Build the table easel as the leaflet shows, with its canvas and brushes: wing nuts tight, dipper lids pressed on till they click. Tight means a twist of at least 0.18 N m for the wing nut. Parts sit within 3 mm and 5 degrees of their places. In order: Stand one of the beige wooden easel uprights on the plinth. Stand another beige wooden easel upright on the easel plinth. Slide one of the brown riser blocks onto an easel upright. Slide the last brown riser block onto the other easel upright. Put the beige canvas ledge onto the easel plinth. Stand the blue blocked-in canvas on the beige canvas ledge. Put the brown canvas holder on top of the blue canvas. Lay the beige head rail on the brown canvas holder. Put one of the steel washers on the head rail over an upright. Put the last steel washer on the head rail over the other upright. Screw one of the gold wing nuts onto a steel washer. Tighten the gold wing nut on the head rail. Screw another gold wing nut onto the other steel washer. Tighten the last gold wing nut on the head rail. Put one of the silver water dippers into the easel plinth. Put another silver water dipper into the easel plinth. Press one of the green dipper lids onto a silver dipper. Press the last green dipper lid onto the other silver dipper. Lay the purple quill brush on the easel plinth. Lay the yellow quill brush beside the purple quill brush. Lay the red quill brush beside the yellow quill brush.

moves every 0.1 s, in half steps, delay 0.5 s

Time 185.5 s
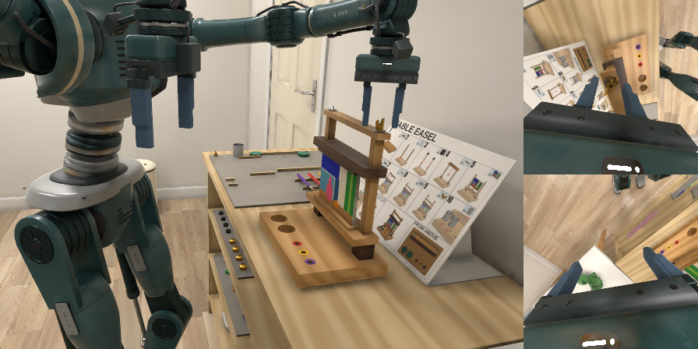C519 R472538391500600500526500597110e410465352 L561544447501600498400501506043e517500508

L500500500500478500500
hold
hold
L500500500500500500480
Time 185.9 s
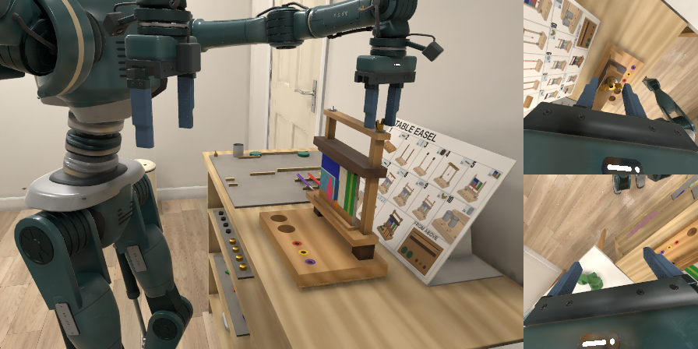C519 R472538391500600500526500597110e410465352 L561544447501600500431501428043e516501507

hold
hold
hold
L500500500500508500500
L500500500500550500500
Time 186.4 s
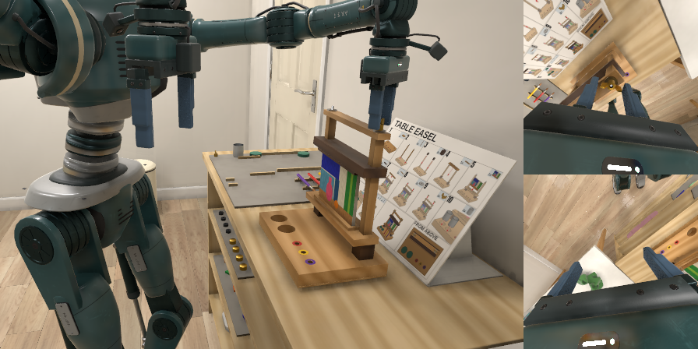C519 R472538391500600500526500597110e410465352 L561544447501600500438501422043e516501507

L499500499500596500500
L499500499500616500500
L500500500500620500500
L500500500500622500500
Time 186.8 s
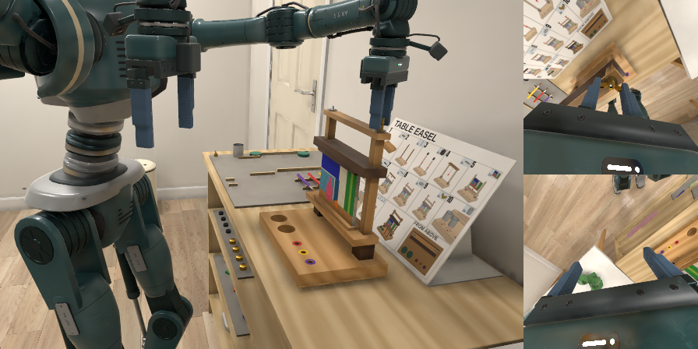C519 R472538391500600500526500597110e410465352 L561544447501600500438501422035e516501507

L500500500500616500500
L500500500500588500500
L500500500500558500500
L500500500500542500500
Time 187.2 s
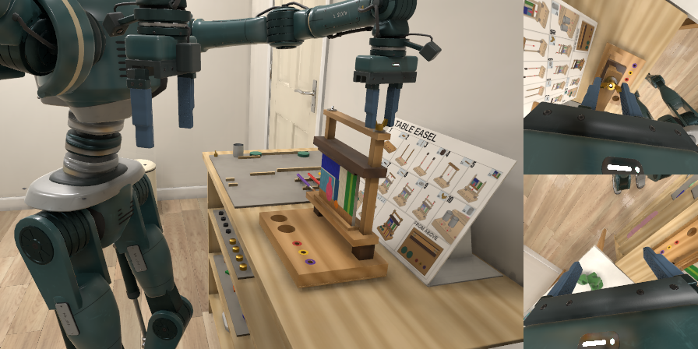C519 R472538391500600500526500597110e410465352 L560544447501600499402501479034e517501508

L500500500500540500500
L500500500500540500500
L500500500500546500500
L500500500500572500500
